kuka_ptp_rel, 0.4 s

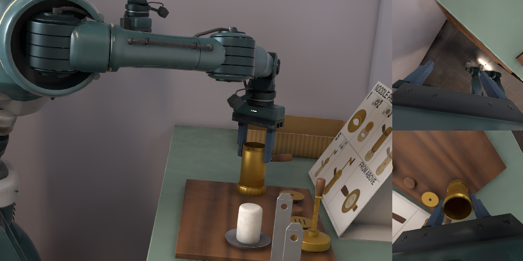R joints 88 9 -100 61 -86 80 19, 557 -38 905, 0 0 -100, -54 84 0, 57. L joints -27 115 25 100 111 -82 20, 415 424 1049, 0 0 -100, 0 -100 0, 110. Torso joints 404. Base. Camera -181 -1300 1328, 41 88 -25, 91 -40 7

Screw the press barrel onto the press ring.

R: PTP_REL {A1 1.38, A2 -0.17, A3 -2.50, A4 0.42, A5 2.10, A6 -1.48, A7 51.26}
R: GRIP(47.1)
L: PTP_REL {A1 0.08, A2 0.02, A3 0.02, A4 0.00, A5 0.04, A6 -0.09, A7 0.01}
